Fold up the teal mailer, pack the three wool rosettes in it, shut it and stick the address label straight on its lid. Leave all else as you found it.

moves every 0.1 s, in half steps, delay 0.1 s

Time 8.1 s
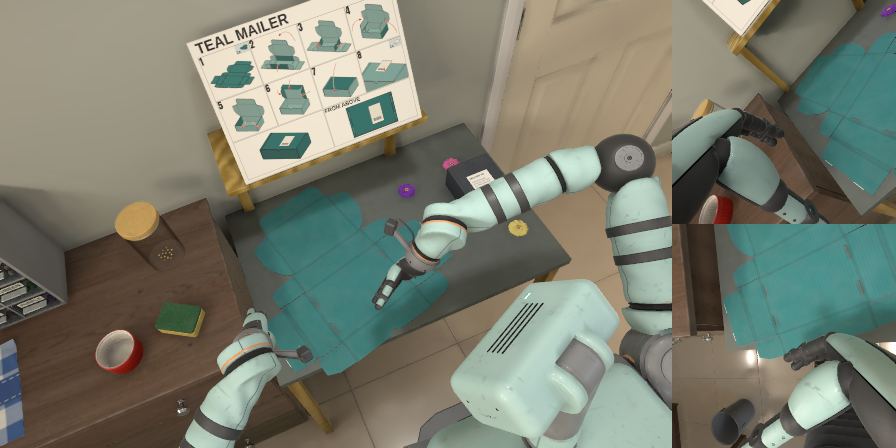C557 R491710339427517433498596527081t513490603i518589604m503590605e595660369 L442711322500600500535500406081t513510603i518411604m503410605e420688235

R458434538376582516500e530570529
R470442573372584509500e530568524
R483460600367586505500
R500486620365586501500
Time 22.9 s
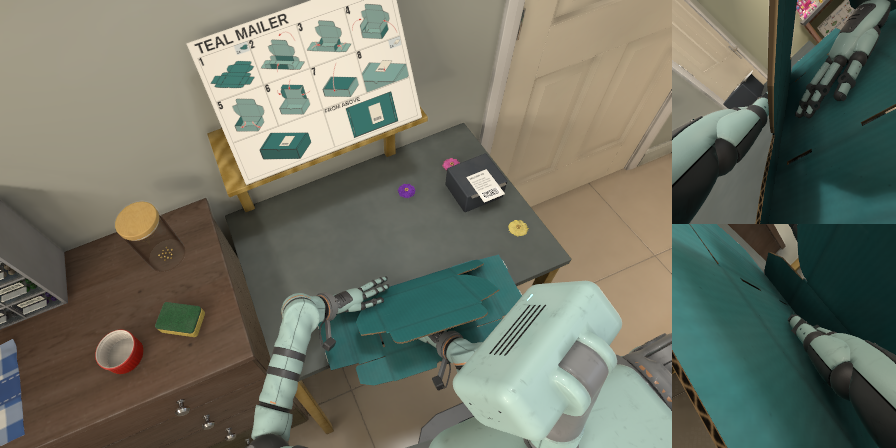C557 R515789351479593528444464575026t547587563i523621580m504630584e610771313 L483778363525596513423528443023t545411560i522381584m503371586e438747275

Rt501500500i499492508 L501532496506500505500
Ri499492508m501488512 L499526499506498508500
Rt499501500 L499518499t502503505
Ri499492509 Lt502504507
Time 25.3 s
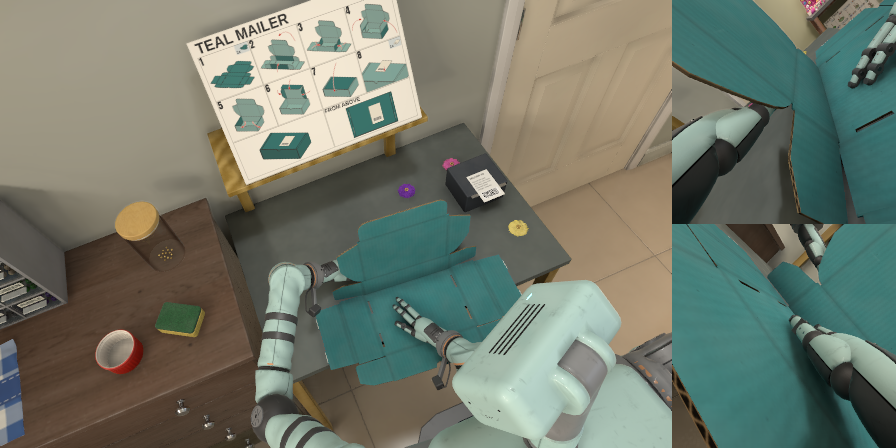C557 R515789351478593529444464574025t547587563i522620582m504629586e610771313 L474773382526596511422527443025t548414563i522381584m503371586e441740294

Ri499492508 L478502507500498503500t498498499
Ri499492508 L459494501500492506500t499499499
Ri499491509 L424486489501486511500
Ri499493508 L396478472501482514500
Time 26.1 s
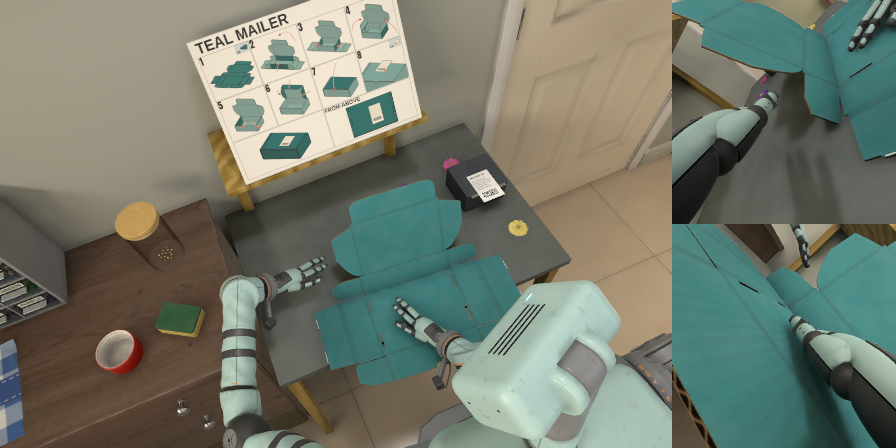C557 R515789351478593529444463574024t547587563i522619583m504628587e610771313 L443765370515598514427521435024t546413562i522381584m503371586e429733279

R503500500i499493506m502487512 L510490410
R504494498491498495500m502487511 L536502393
R507484498491496495500i499494505m501489509 L549508382499500499500
R508476500493494493500i499496503 L553510381
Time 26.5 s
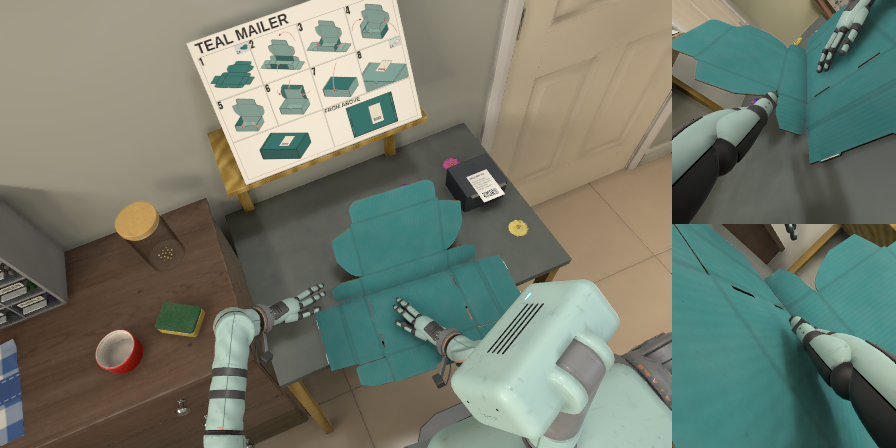C557 R515786351479594527442466574018t547587563i522614588m504622592e610771314 L448765348514598514427520434024t546413562i522381584m503371586e424732256

R511468502492488491500i500503497m501494506 L552512388e508496392
R516460506492478491500i501507494 L555516393e518500398
R525452514494460489500i501507494m499507495e530474575 L564520404501500496500
R528452517497452489500i500504496m499509491 L565520421503500494500
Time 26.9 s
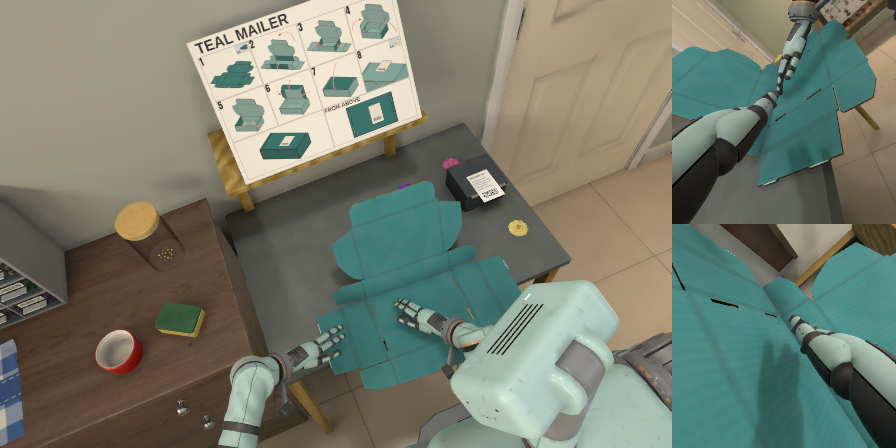C557 R518778353482596519427474563019t547587563i522619583m505618597e613769323 L460769324515598515428521434024t546413562i522381584m503371586e428731232

R518470510497468495500i500502497m499508492 L543510455
R507488504i500500499m499505495
Rm499505495
Ri500499500
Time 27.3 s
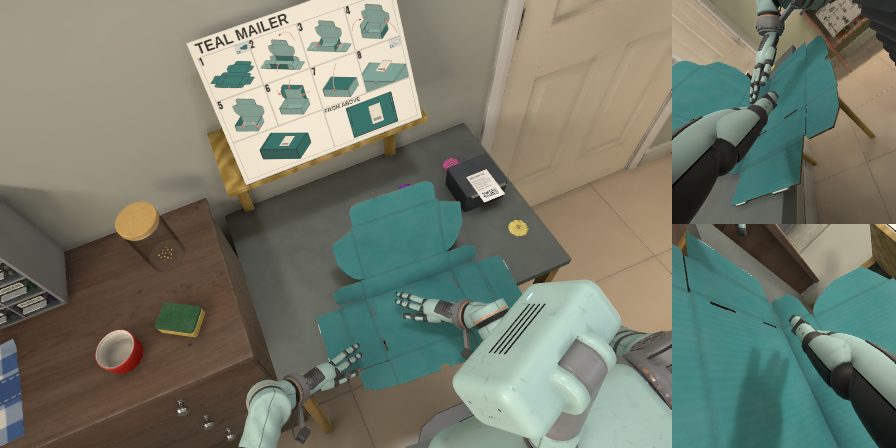C557 R521774354482597515418477552023t547587562i522618584m504627588e616765330 L465770319517597516428523434024t546413562i522381584m503371586e431732227

Ri500499500
Ri500503496
R504500498 L504498498
L504500498
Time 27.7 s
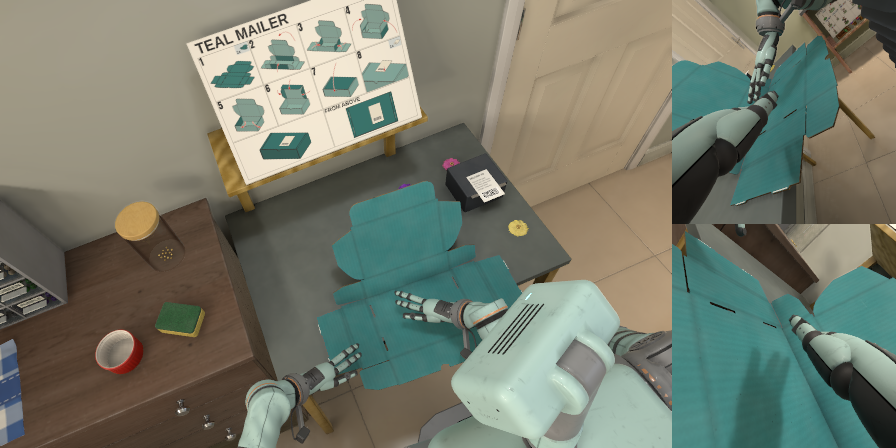C557 R521775354482597515418477552024t547587562i522618585m503629586e616765330 L466770319517597515428523434024t546413562i522381583m503371586e431732227

hold
Ri500499500
Ri501502497
hold
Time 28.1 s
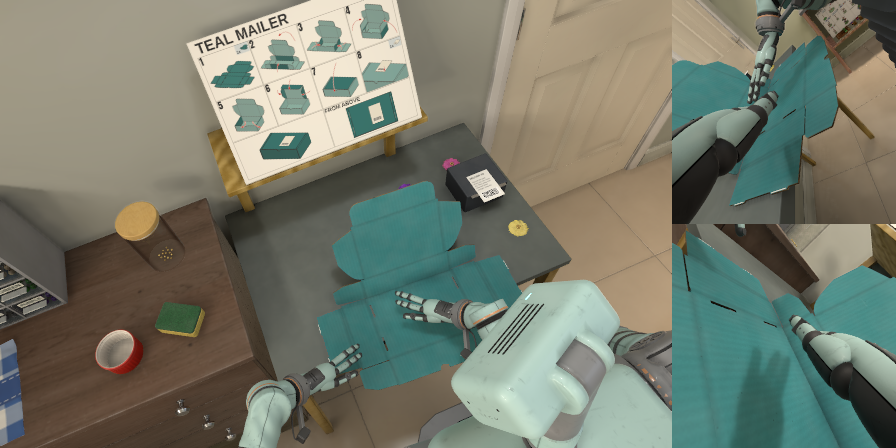C557 R521775354482597515418477552023t547587562i522617586m503629586e616765330 L466771319517597515428523434024t546413562i522381583m503371586e431732227

R510484509500480494500 L520504483501500499500
R521462524498448487500 L550516456503500497500i500498497
R523448534495430485500 L566522444504502496500
R521444540493426483500 L566524447505502494500
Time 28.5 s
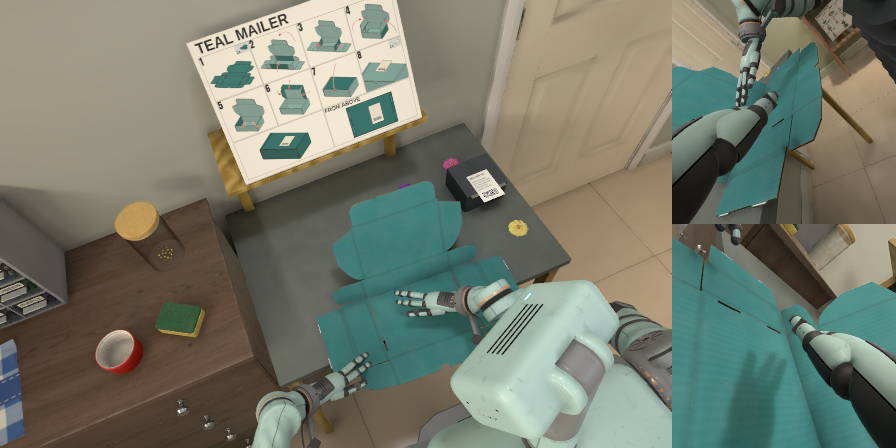C557 R524769358486599508404484523024t547587562i523618585m503629586e622753347 L474774311519597517428526435024t546413562i522381583m503371586e436734219

R511444542493428483500e497400594 L565528451505504494500i500498498
R501448541494432486500e474418571 L568534454507510493500
R496458531495446490500 L560532460508514491500
R495470520497462495500 L547524472505514491500i500498498
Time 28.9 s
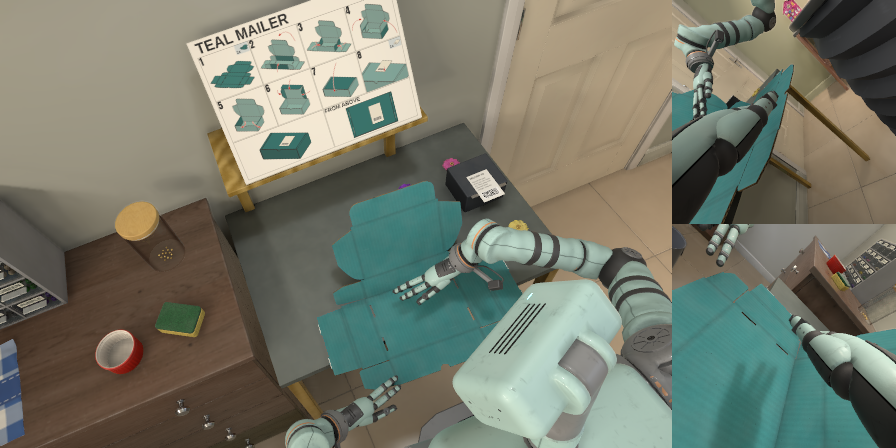C557 R525758366495600500403495475024t547587562i523618585m503629586e618735363 L489781302526594521426533441025t546413562i522379581m503371586e447739210

R498482511498478496500 L530514484
L514502494501504499500
hold
hold
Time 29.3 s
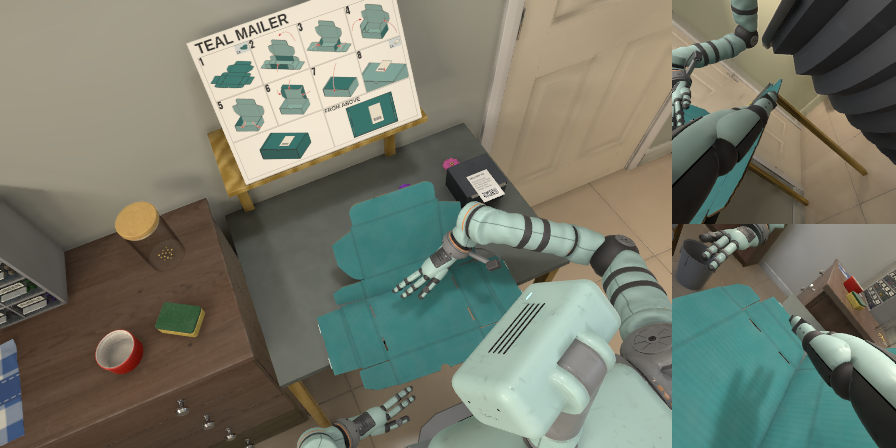C557 R525756368497600499406496465024t547587562i523618585m503629586e616732365 L493783300529593521424536445025t546413562i522379581m503371586e449740209

hold
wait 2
L499498499e504506501
hold
hold
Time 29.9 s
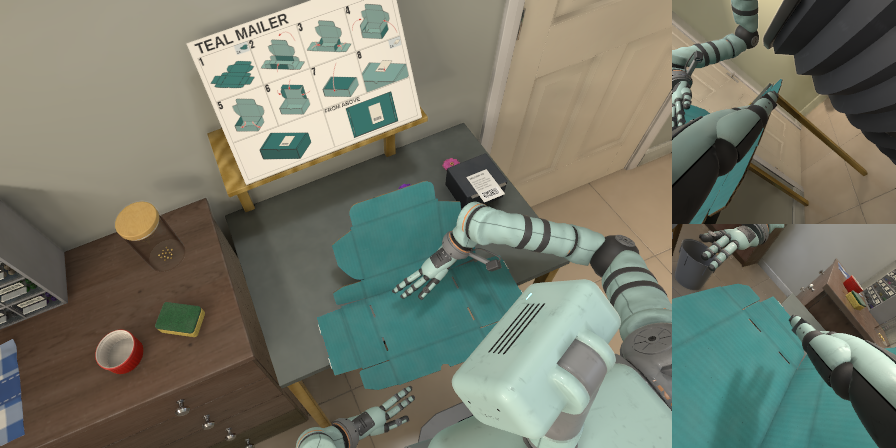C557 R524757368497600498406496465024t547587562i523618585m503629586e616732366 L492783300529593521424536445025t546413562i522379581m503371586e450741209

L501498499
Rt504498501i500501499m500499501
Rt517482511i498494506m500494506
Rt517457527i497483514m500481514
Rt496434537i496475517m500470516
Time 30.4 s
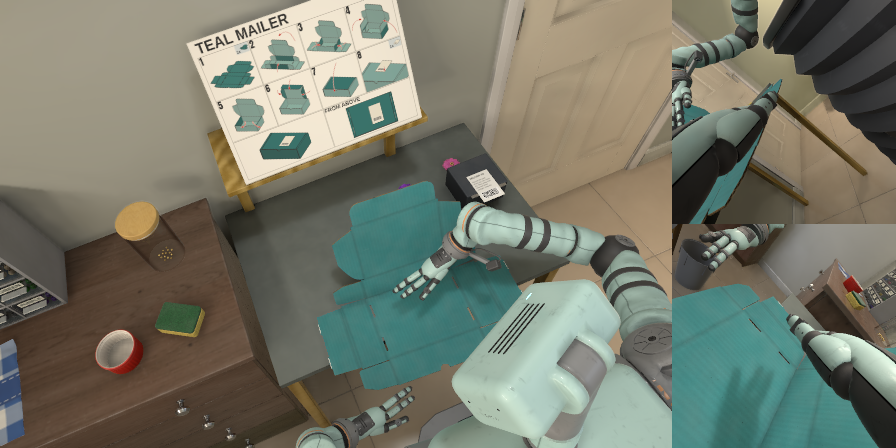C557 R525756368497600499406496465029t557578568i521615588m503625590e616732366 L492784300529593521424536445025t546413562i522379581m503371586e450741209

Rt459423532i497481512m500469512
Rt452441516i498487507
Rt464466502
Rt484485497
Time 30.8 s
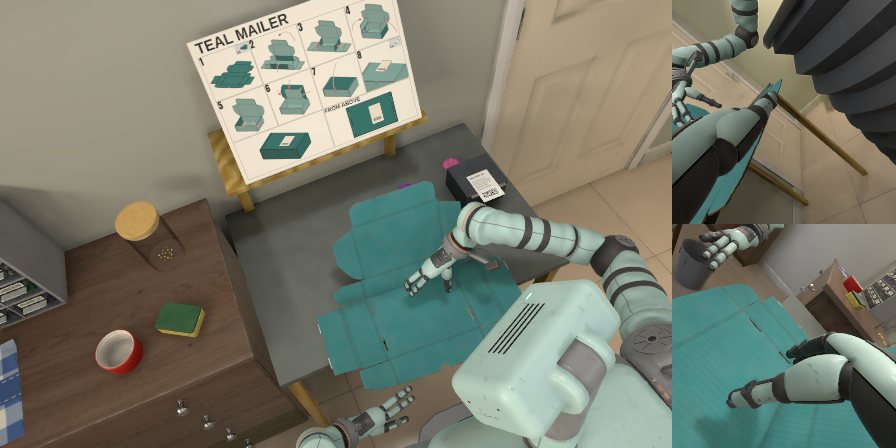C557 R525757368497600498406496465080t524499606i518591603m503592605e616732365 L492784300529593521424536445025t546413562i522379581m503371586e450741209

Rt493494498
Rm500499500
hold
hold
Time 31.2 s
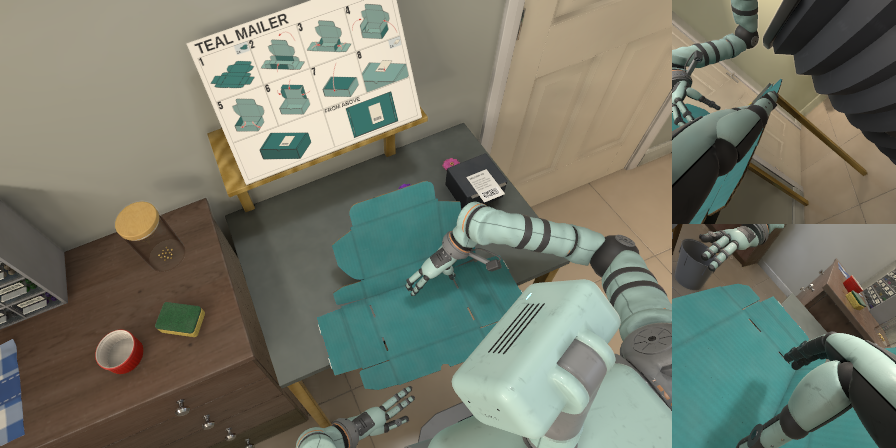C557 R524757368497600498406496465081t513490603i518590604m503590605e616732365 L492784300529593521424536445025t546413562i522379581m503371586e450741209

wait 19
R491520495 L501498499
R483544492501502499500 L503500500
R478558491 L503504500
R474564493501500499500 L503506500
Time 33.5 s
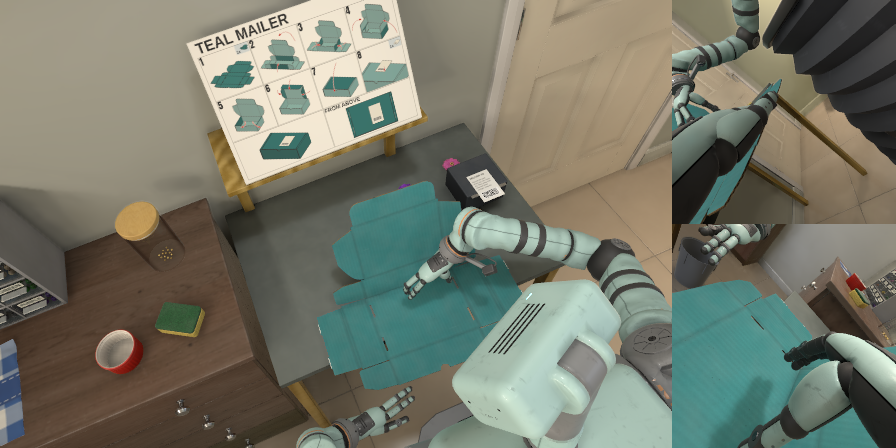C557 R522763367497600499406497466081t513490603i518590604m503590605e613737363 L493784300529593521424536445025t546413562i522379581m503371586e450741209

R471554512501494499500 L503506500
R468538533501486499500 L503508500
R470520540500484500500 L506510500
R474508535501484501500 L506510500
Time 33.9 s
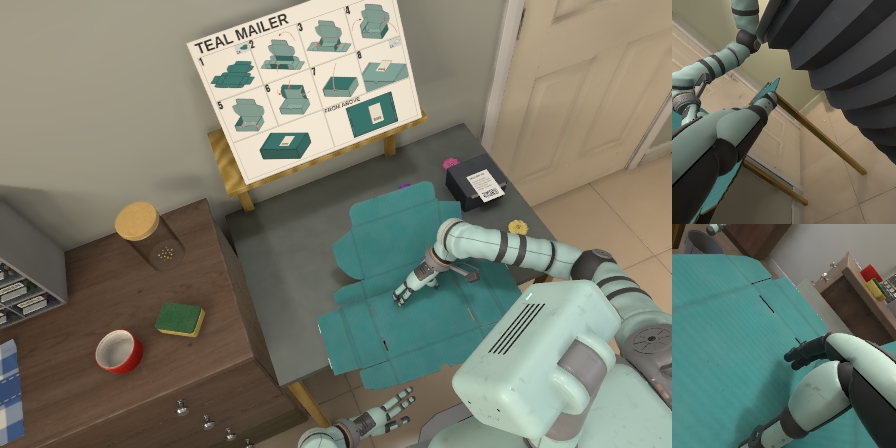C557 R515775371499600498409498460081t513490603i518590604m503590605e603739363 L493786300529593521424536445025t546413562i522379581m503371586e451743209

R480500528501486501500 L506510500
R488496516501490501500 L507510501
R505494497501498501500 L510510501
R526492477500510500500 L513512501500498500500
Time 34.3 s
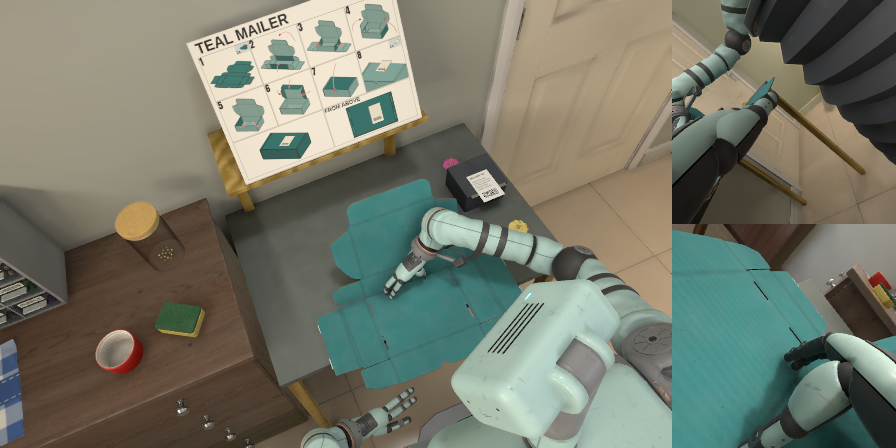C557 R511775376498600499413498451081t513490603i518590604m503590605e598738363 L494789300529593521424536445025t546413562i522379581m503371586e453745210

R549490458500520500500 L520512499500494500500
R561490444500524500500e581524478 L526512501499492501500
R547500459500516500500 L538512515499490501500
R523510483500508500500 L546512530500486500500e552544514
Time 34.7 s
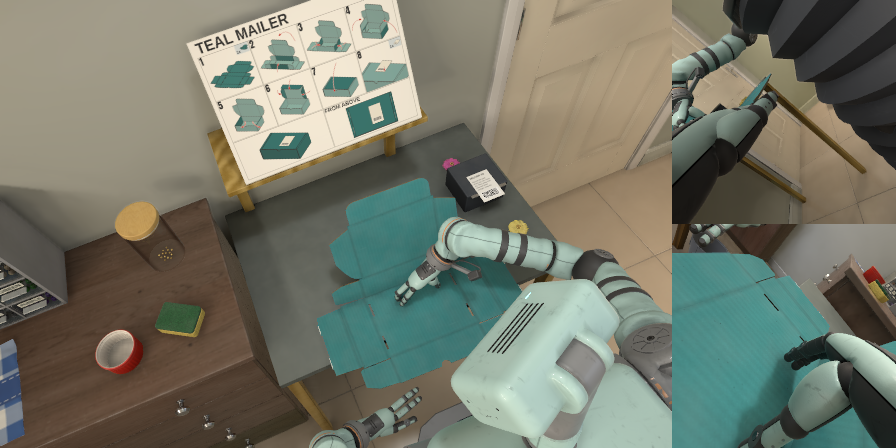C557 R521774367498600499407498464081t513490603i518590604m503590605e613742360 L499793301528594522427535441025t546413562i522379581m503371586e458749210

R508516497 L535502545500486500500e545546527
R503516500 L521484551500490500500e525540538
R501514499 L508460536
Rm500499501 L497440521500502500500m499499499
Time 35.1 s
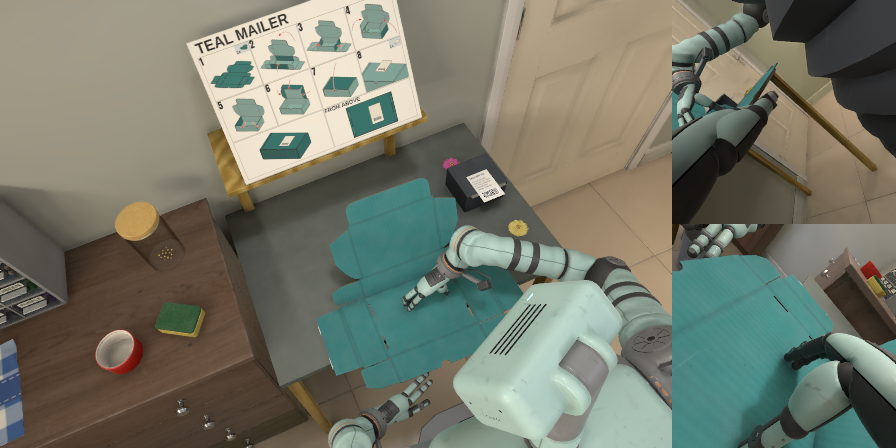C557 R523776367497600500406497466081t513489603i518590604m503590604e614743359 L505792311526594524432535435024t546413562i522379581m505373587e464757216

L490436523500504500500
Rm501500502 L486440533501504499500m497497496
Rm502500502 L480454546501506499500e457504561
L475468558501506499500m496495495e462506570
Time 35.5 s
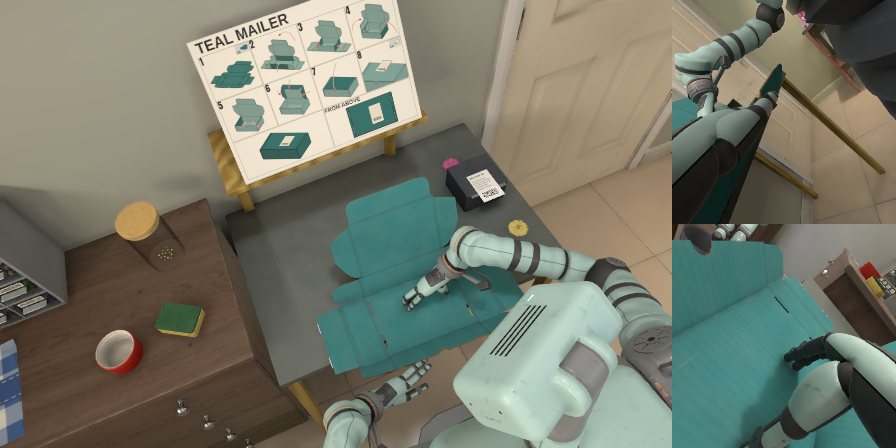C557 R522776367497600500406497466081t512489603i518590604m502590604e614743358 L503780317526594523430535438023t546413562i522379581m506375590e455757227

L472488564501504499500m495493493e467506570
Rt501501500 L472504561500502500500m495494493e478506564
L476518551496500504500m494496495
Rt501502501m503500502 L481524537493498507500m493496495
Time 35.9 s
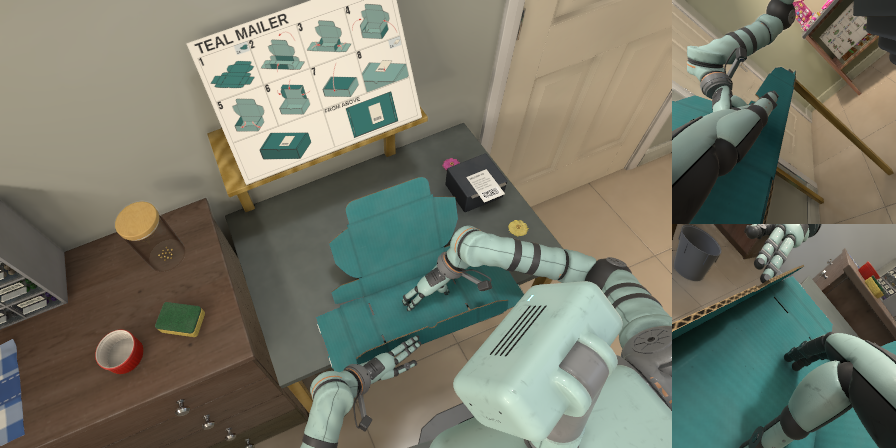C557 R522776367497600500406497467081t512489603i518590604m502590605e614743358 L497779330526594522427534441025t546413562i522379581m509372587e449758241

L487522521492496509500m492496495
Rt502502501m503499502 L492514512493496507500m491498497
Rt502502500 L495508509m488499500
R503514497m504500501 L499504504m486501502
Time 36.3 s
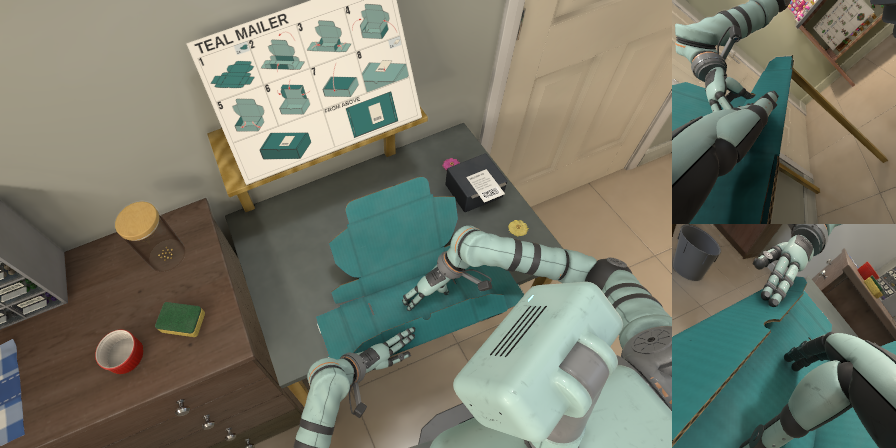C557 R522776367496600500406496467081t512489603i518590604m502589606e614743358 L495783333522596519425529440028t546413562i522379581m513366578e448758244

L503486494m484502504
L509466481m483503504
Rm504499501 L514466464m485503503
Rt502503501m504499501 L515476447496498502500m488505504e501490460
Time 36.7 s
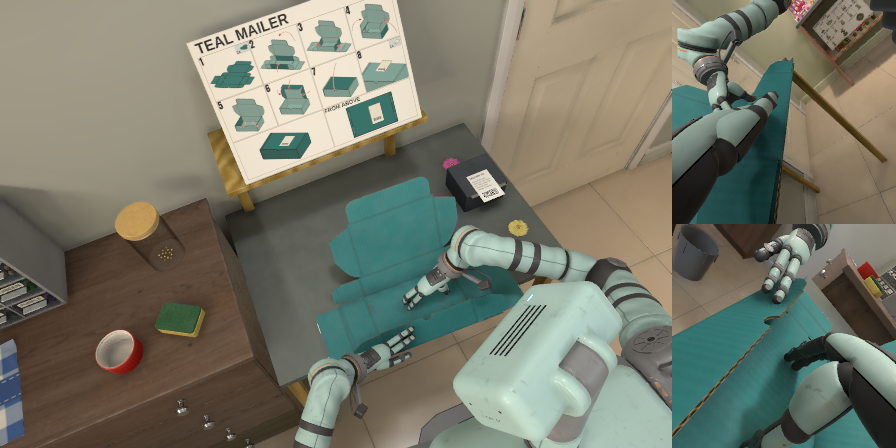C557 R523776367496600500406497467081t513490603i518590604m503590606e614743359 L497779330521596519425528440026t546413562i522379581m503369582e447757241

Rt502504501 L516488434497502500500e507490444
L512498430497504500500m494503503e504482439
Rt502505501m504498500 L491500441495510503500m499502503e483470458
Rt502505501 L469496459492516509500m505500501e460458485
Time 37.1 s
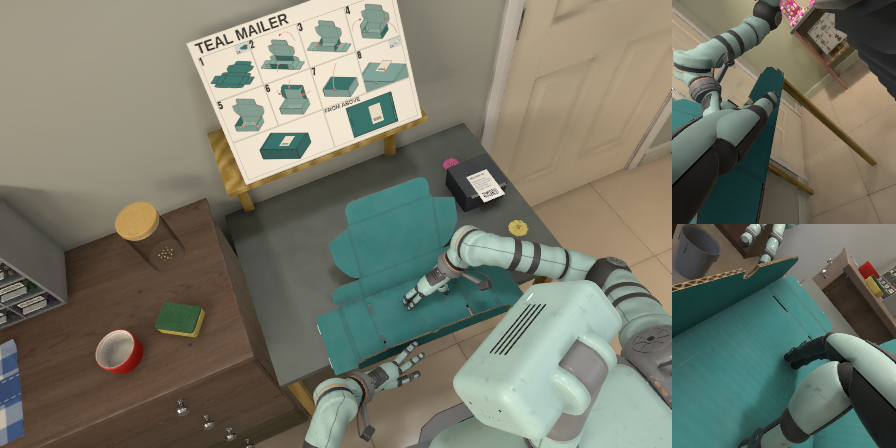C557 R523776367497600500406497467081t513491603i518590604m504592605e614743359 L499777317521596517424527441025t546413562i522379581m493372585e446753230

Rt501504500 L452492473490522515500m509499500e441446509
Rt501503500m501496501 L441486479487524518500e436438521
Rt501504500 L440474484488522516500m506499499e439434520
Rt500504501m500495502 L443466486492520515500e447436517
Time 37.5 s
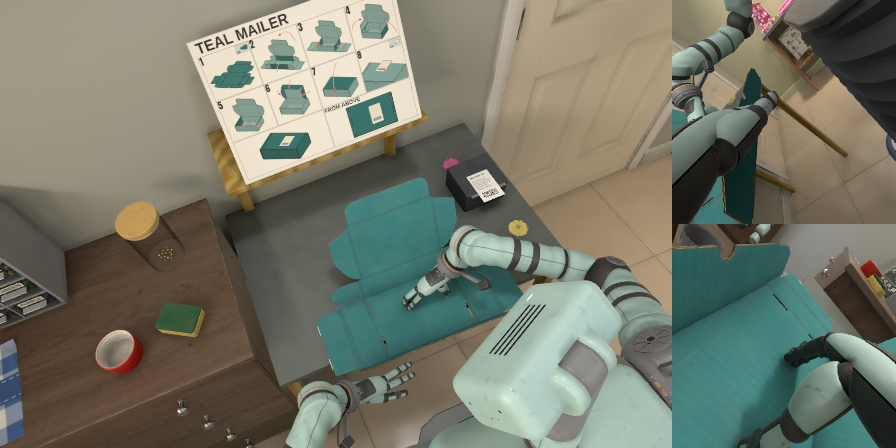C557 R523776367498600500406498467081t514490603i518590604m505592604e614743359 L488775310512599507413513453025t546413562i522379581m501371586e433739232

Rm500494502 L456468490494516510500e461448514
L470472492496512507500
Rt500505501m500494502 L484482497
Rm500494502 L497494500499502501500
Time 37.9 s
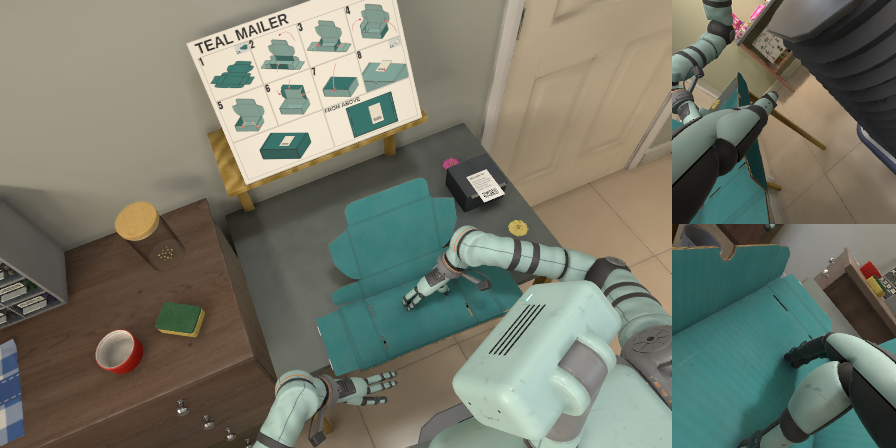C557 R522776367497600500406497466081t514490602i518590604m505591605e614743359 L478768308505600503407505463025t546413562i522379581m504371585e427730234

hold
Rm500493502
Li500501500
Rm500492502 Lt505502501
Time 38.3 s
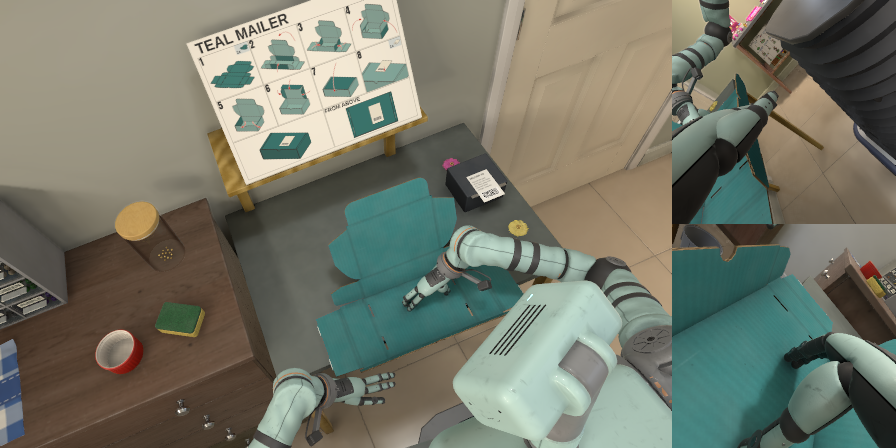C557 R523776367497600500406498466081t513490603i518590604m504592605e614743359 L478768308505600502407505463025t546413562i522379581m504371585e427730234

Rt500505501m499492502 Lt521519509i499501501m500503502
Rm499491502 Lt524548523i498503502m500507504
Lt504575532i497505504m500511504
Rt500505501 Lt467588525i497507504m500514503
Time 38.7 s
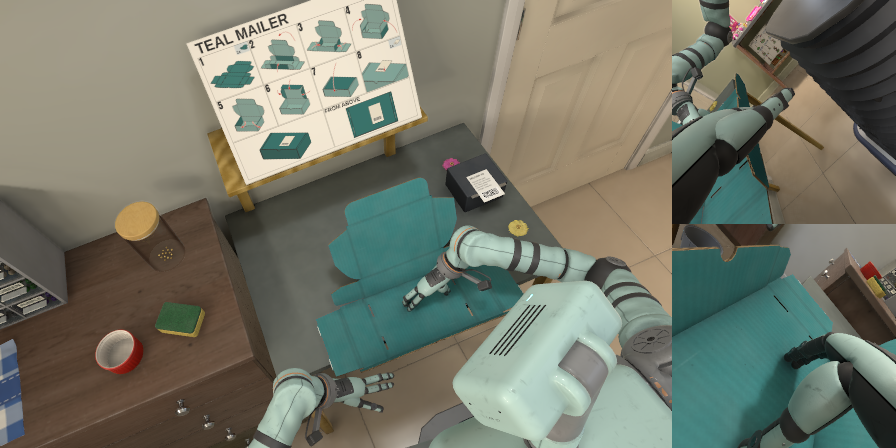C557 R523776366497600500406497466081t513490602i518590604m504591605e614743359 L478768308505600502407505463049t569442578i520384587m504377589e427730234

Lt445573507
Rm500490502 Lt456543496
Rt499505501 Lt475522490
Rm499490503 Lt490510493
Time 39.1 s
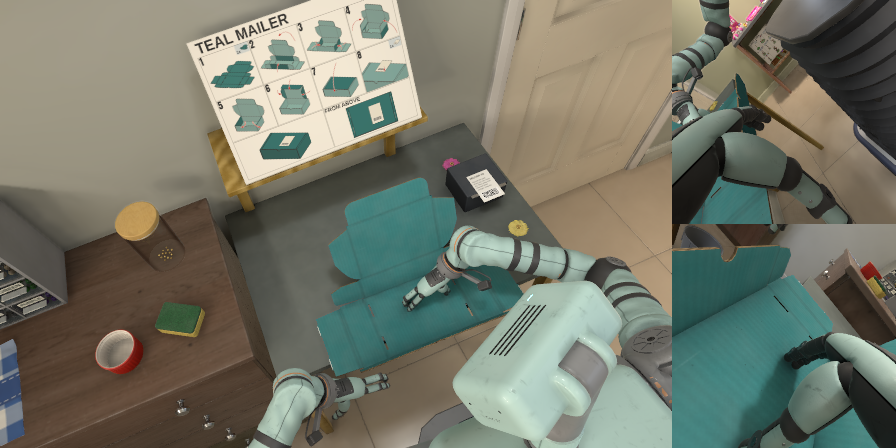C557 R522776366497600500406497466081t513490602i518590604m504591605e614743359 L478768308505600502407505463081t519524595i518390590m504389591e427730234

Rm499490503 Lt496505495
Rm499490503 Lt496502498
Rm500490502 Lt499501499
Rm500489502 Lt500500499
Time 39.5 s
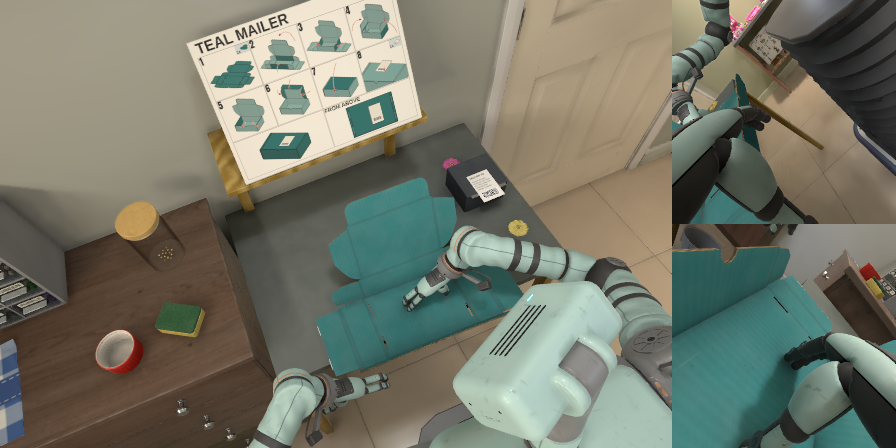C557 R522776366497600499406497466081t513490602i518590604m503591605e614743358 L478768308505600502407505463081t512531590i518390589m504389591e427730234

hold
Rt500505501
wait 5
Rm500489501
hold
Rm499488501
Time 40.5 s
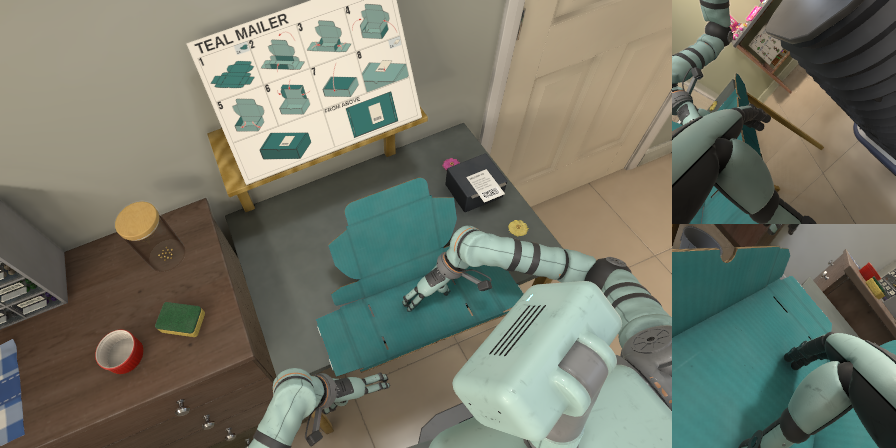C557 R522776366497600500406497466081t513490602i518590604m504590605e614743359 L478768308505600502407505463081t513531589i518390589m504389591e427730234

hold
hold
hold
Rm500488502
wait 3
Rm500487502
Lt500499501i500501501m500502501
L502500504t500494506i500507506m500508506
L501500511500504500500t500489509i500512509m500513509
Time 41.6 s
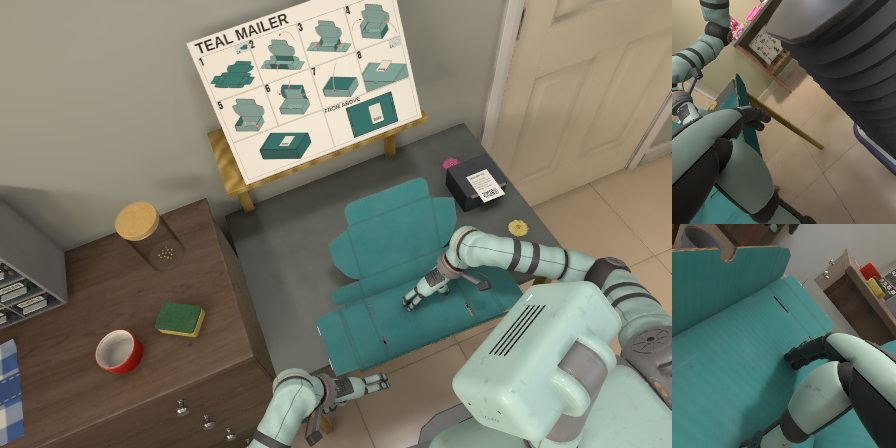C557 R522776366497600500406497466081t513490602i518590604m503590605e614743359 L478769308505600502407505463081t513530590i518392591m504392593e427731235

L498502520500506500500t500489508i500513509m500512509
Rm500487503 L496504529500504500500i500513508m500512508
L488506540500502500500t500496503i500510507
L479506554t500497502i500504503m500506503
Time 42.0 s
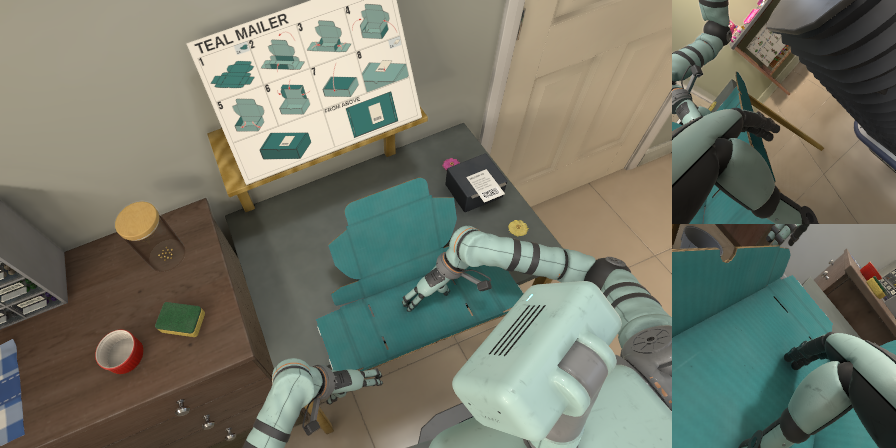C557 R522776366497600500406497466081t513490602i518590604m503590605e614743359 L476770315505600502406505466081t513519599i518407602m504406604e426732241

L482498562t500496502i500504502m500504501
L494488567t500494503m499503501
Rm500487502 L508484566t500499501i500504502m499502501e504514571
L520488561t500489502i500510503m499506501e510518567
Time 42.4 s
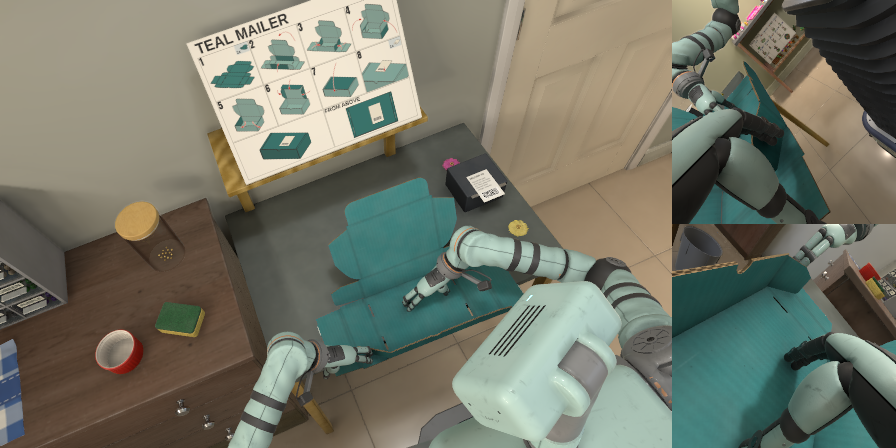C557 R522776366497600499406497466081t513490602i518590604m504590606e614743358 L475769329505600501406505467081t513514602i518411604m504411605e426735256

L534492555t500476503i499517504m499509501e515518564
L547496547t500501500i500497499m499498500
L557500535t500506500m499493499
L566506519m499491499
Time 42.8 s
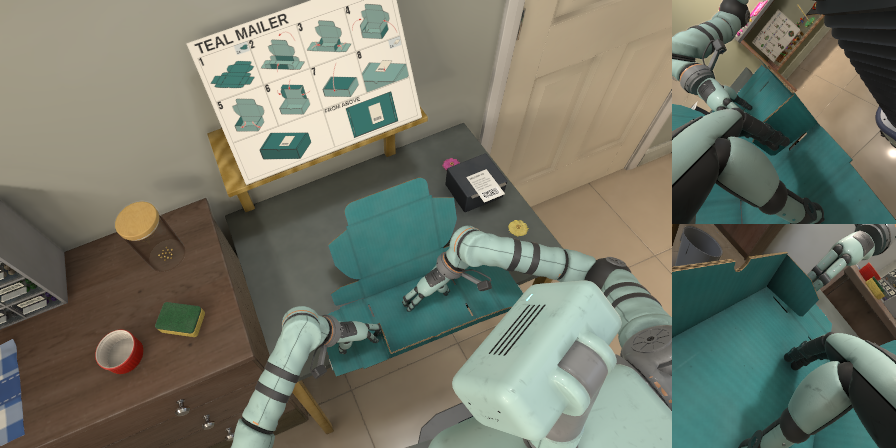C557 R522776366497600499406497466081t513490602i518590604m504590605e614743358 L484768340505600501406505466080t512507604i518416606m503413606e430739269

L564508503t500503499m500494498
L555510493i500497499m500499500
Rm499487501 L542512486m500501500
L532510483i500498499m500502501
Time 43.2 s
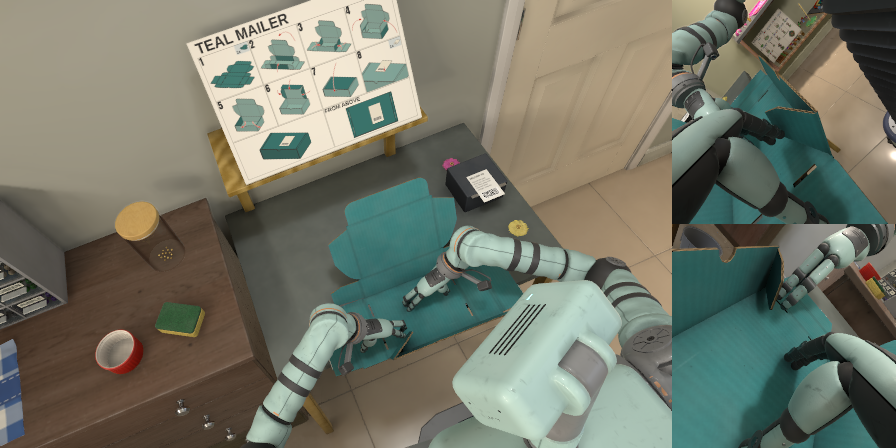C557 R522776366497600499406497466081t513490602i518590604m503590605e614743358 L496771339505600502406505466081t513510603i518411604m503409605e434743273

L519506488i500498499
L507500495
Rt501505501 Li501497499
Rm500489502
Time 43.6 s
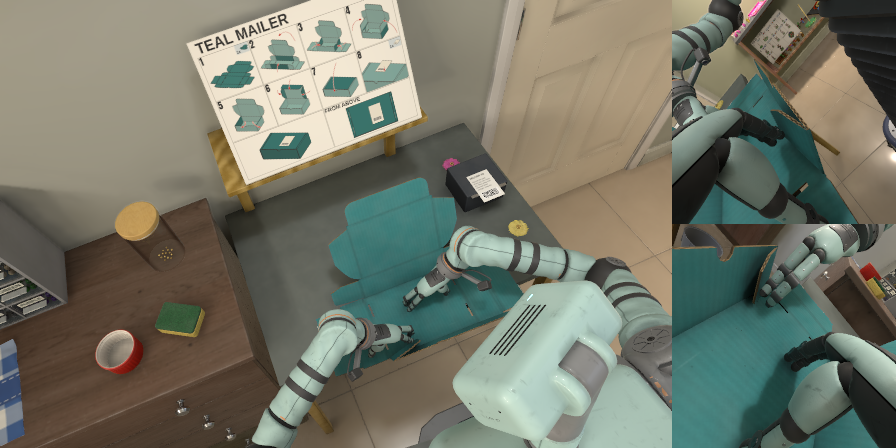C557 R522776366497600500406497466081t513490603i518590604m503587605e614743359 L498772337505600502406505466081t512510603i517412605m503410606e434744272

Rm500491502 Li501496499
Rm500492502
Rt501504501m500493502
hold
Rm500494502 L496496504
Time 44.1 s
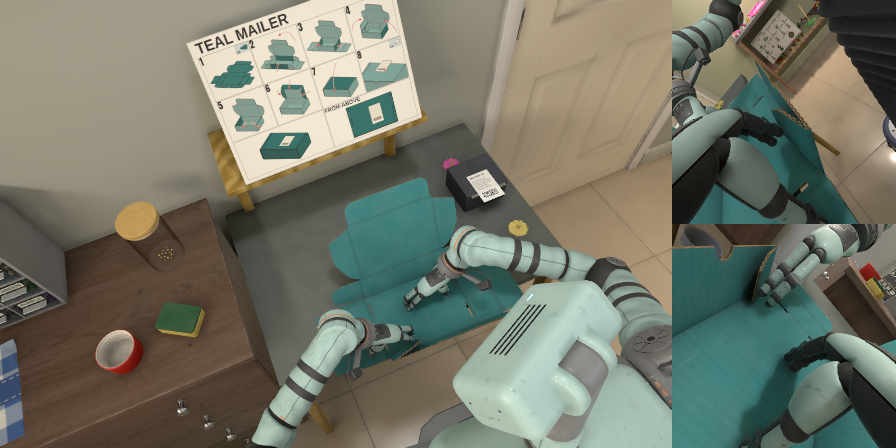C557 R522776366497600499406497466081t513491603i518590604m504586605e614743358 L498772337505600502406505466081t512510603i518409604m503410606e434744272

Rm499495502 L488492508i501500500e499500504
L465486512i500501500e490490499
Rm499496502 L441482515e480476495
Rm499496502 L435482498i500501501e475472477
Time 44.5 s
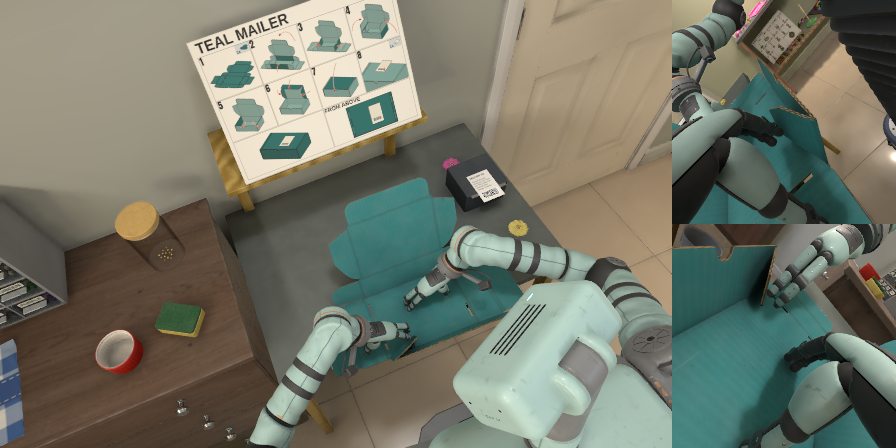C557 R523776366497600499406497466081t513491603i518590604m504587605e614743359 L493770339505600502406505466081t512510603i518410604m503410606e432741271

Rm499497502 L436488472e475474453
Rm499498502 L435492461e476474443
L437496463e480474444
Rm499499501 L430498483500486497500e487482448
